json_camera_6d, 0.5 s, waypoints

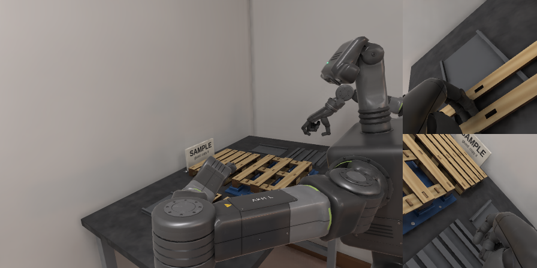R 520 12 1198, 8 96 27, -91 -4 41, 27, tips 16 18 107, 16 76 108, 6 44 74, -10 40 66, -22 39 59. L -18 272 823, 9 96 27, 75 12 -66, 21, tips 15 -30 124, 24 -65 126, 6 -65 125, -9 -40 59, -21 -39 53. Base. Camera 502, -8 -96 -27
{"right": {"position": [0.520, 0.012, 1.198], "rotation": [-0.408, 0.275, -0.871, -0.909, -0.038, 0.414], "gripper": 0.027, "thumb": [0.016, 0.018, 0.107], "index": [0.016, 0.076, 0.108], "middle": [0.006, 0.044, 0.074], "ring": [-0.010, 0.040, 0.066], "little": [-0.022, 0.039, 0.059]}, "left": {"position": [-0.018, 0.272, 0.823], "rotation": [0.661, -0.259, 0.704, 0.745, 0.120, -0.656], "gripper": 0.021, "thumb": [0.015, -0.030, 0.124], "index": [0.024, -0.065, 0.126], "middle": [0.006, -0.065, 0.125], "ring": [-0.009, -0.040, 0.059], "little": [-0.021, -0.039, 0.053]}, "base": [0.000, 0.000, 0.000]}

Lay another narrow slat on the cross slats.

{"right": {"position": [0.520, 0.012, 1.198], "rotation": [-0.408, 0.275, -0.871, -0.910, -0.039, 0.414], "gripper": 0.027, "thumb": [0.016, 0.018, 0.107], "index": [0.016, 0.076, 0.108], "middle": [0.006, 0.044, 0.074], "ring": [-0.010, 0.040, 0.066], "little": [-0.022, 0.039, 0.059]}, "left": {"position": [-0.007, 0.204, 0.823], "rotation": [0.662, -0.259, 0.704, 0.745, 0.121, -0.656], "gripper": 0.006, "thumb": [0.016, -0.040, 0.121], "index": [0.023, -0.059, 0.124], "middle": [0.006, -0.061, 0.123], "ring": [-0.010, -0.041, 0.057], "little": [-0.021, -0.040, 0.052]}, "base": [0.000, 0.000, 0.000]}
